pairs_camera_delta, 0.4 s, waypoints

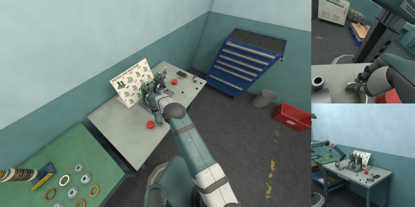R 46 163 873, 23 54 81, 10 82 -57, 0, tips 15 39 125, 24 50 126, 6 51 125. Base. Head 40 55. Camera 841, 0 -57 -82

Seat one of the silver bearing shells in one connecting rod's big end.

position x=+0 y=-8 z=-11 rotation rx=+0.2 ry=+0.4 rz=+0.1 thumb thumb_x=+1 thumb_y=+13 thumb_z=-4 index index_x=-2 index_y=-7 index_z=-3 middle middle_x=+0 middle_y=-5 middle_z=-3 | base forward=+0 left=+0 turn_left=+0.0
